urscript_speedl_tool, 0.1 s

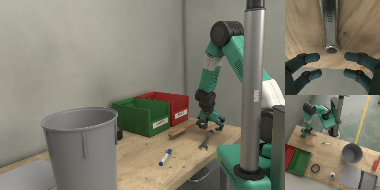R 348 456 1236, 27 80 54, -89 0 45, 44, tips 18 -30 130, 18 30 131, -18 30 131, -18 -30 131. Camera 488, -1 21 98, 100 6 0

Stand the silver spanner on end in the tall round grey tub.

speedl(in_tool([0.012, -0.004, 0.009, 0.00, 0.00, 0.00]), a=5)
rq_move(166)
set_thumb([0.000, 0.000, 0.000])
set_index([0.000, 0.000, 0.000])
set_middle([0.000, 0.000, 0.000])
set_ring([0.000, 0.000, 0.000])
